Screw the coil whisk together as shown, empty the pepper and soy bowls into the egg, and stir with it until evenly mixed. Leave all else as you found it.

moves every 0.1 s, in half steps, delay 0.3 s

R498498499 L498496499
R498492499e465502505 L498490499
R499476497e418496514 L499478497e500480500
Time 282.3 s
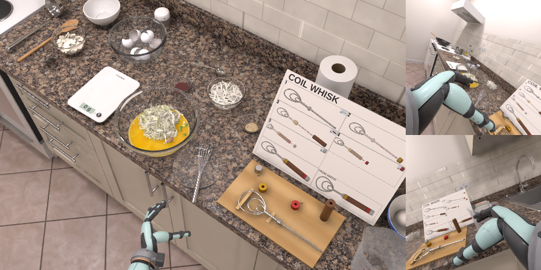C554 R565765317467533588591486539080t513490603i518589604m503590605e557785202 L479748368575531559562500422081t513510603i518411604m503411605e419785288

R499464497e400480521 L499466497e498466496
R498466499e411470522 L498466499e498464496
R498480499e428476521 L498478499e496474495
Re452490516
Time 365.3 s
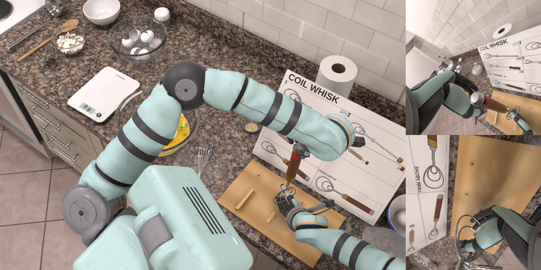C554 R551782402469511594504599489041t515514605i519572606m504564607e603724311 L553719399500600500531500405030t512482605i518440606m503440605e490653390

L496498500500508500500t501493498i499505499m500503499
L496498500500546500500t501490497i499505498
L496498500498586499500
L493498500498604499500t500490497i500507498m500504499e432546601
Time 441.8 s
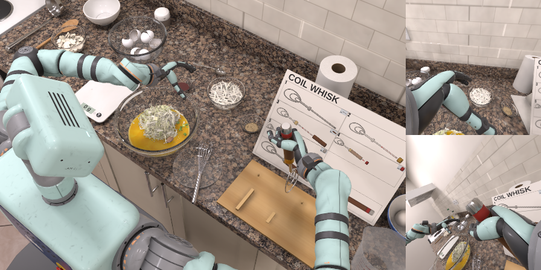C554 R536727413408517534535500594000t517550594i519532559m505531555e550724305 L488748477572568486481499402081t513517600i518406601m503405603e379721473

L583550493501490505500e599526470
L583550493502490504500m500499500e597520464
L581550492502488504500e595518456
L578550492502488504500
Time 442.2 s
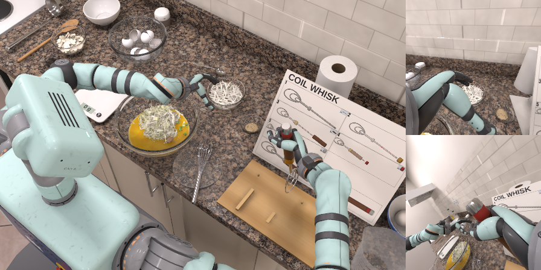C554 R536727413408517534535500594000t517550594i519532559m505531555e550724305 L507760475570571492489499401081t513516600i518409602m503407603e400731469

L570550495502490504500
L546556497501494503500
L520558498
L503536499501498498500
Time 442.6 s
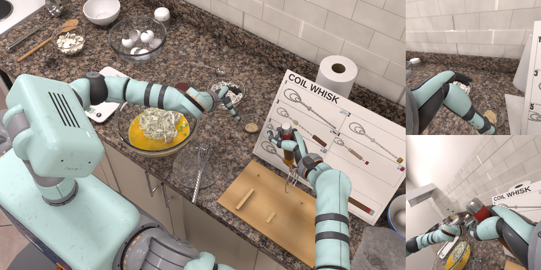C554 R536727413408517534535500594000t517550594i519532559m505531555e550724305 L526772474568573498497499400081t513515601i518407602m503406603e421734460

hold
hold
L497498498
hold
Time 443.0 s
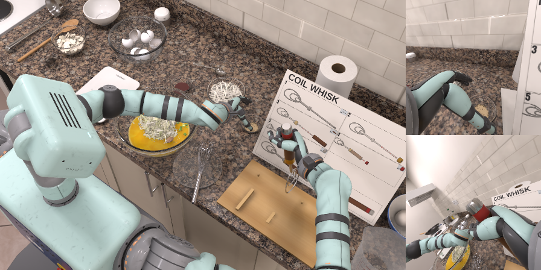C554 R536727413408517534535500594000t517550594i519532559m505531555e550724305 L533782474567575500500500400081t513514601i518407602m503406603e430738452

L498506499
L502522501
L502530501500500500500e516502484
L501528498
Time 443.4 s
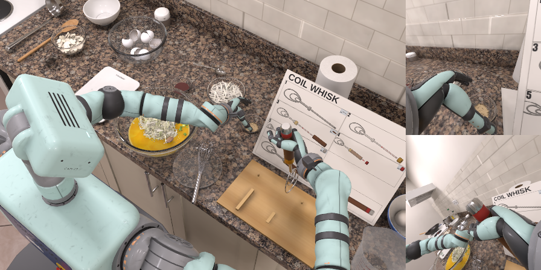C554 R536727413408517534535500594000t517550594i519532559m505531555e550724305 L533783474567574500500500400081t513514601i518407602m503406603e430738452

L501524498
L501524498
L502522501
L503522499
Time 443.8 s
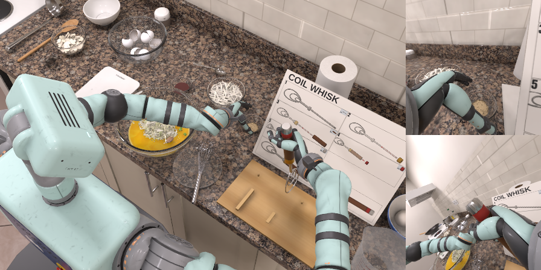C554 R536727413408517534535500594000t517550594i519532559m505531555e550724305 L534789474567574500500500400081t513514601i518407602m503406603e432739449

L501518498
hold
hold
hold
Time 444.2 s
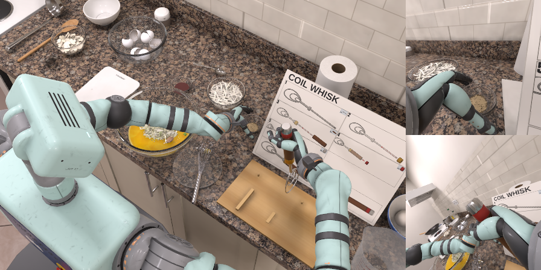C554 R536727413408517534535500594000t517550594i519532559m505531555e550724305 L535795474567574500500500400081t513514601i518407602m503406603e435741445

hold
L496496500
L493496500
hold
